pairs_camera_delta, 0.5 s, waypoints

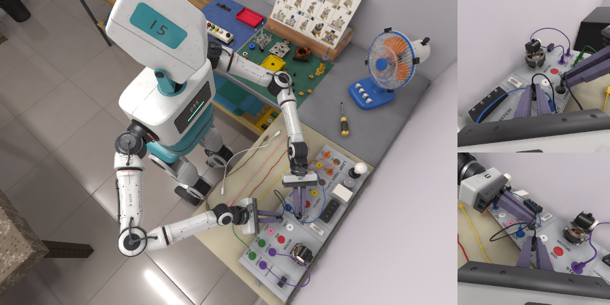R 199 264 990, 85 18 50, 4 92 -40, 12. L 289 244 994, 7 98 19, -100 7 3, 12. Base. Camera 1096, -6 -40 -91

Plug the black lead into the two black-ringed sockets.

R: position x=+0 y=+0 z=+0 rotation rx=-0.6 ry=+0.1 rz=-0.2 grip=-12 | L: position x=+2 y=-5 z=+3 rotation rx=+0.1 ry=-0.1 rz=+0.1 grip=-12
